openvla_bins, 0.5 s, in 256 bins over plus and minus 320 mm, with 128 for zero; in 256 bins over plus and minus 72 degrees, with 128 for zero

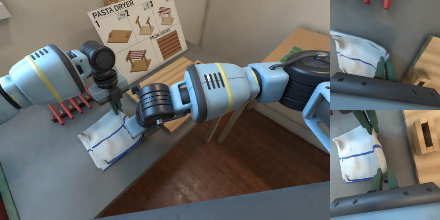R -86 62 524, -33 36 87, 72 -51 48, 13. L -172 1 574, 4 70 71, 71 -52 47, 5. Base. Head -8 53. Camera 506, 0 -60 -80

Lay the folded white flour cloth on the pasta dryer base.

128 112 90 128 123 121 0 126 114 89 128 123 122 15 128 128 128 128 128
